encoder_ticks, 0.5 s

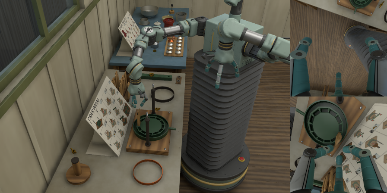R joints 93 20 -107 65 -106 90 -118, 617 -142 930, 0 2 -100, 70 -71 -1, 27, tips 0 -24 146, 16 12 145, -16 12 146. L joints 127 47 -95 111 -104 127 -69, 399 233 1211, 0 0 -100, 0 -100 0, 142, tips 0 82 147, 71 -41 147, -71 -41 147. Torso joints 396. Base. Camera 1344 901 1926, -48 -64 -60, -79 62 -2
3106,2271,827,2782,839,3074,706,27,0,-24,146,16,12,145,-16,12,146,3494,2588,962,3309,870,3487,1258,142,0,82,147,71,-41,147,-71,-41,147,396,0,0,2048

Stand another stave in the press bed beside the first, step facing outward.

3174,2461,798,2939,833,3092,666,35,0,-26,147,22,13,146,-22,13,147,3493,2588,962,3309,870,3487,1258,142,0,82,147,71,-41,147,-71,-41,147,396,0,0,2048
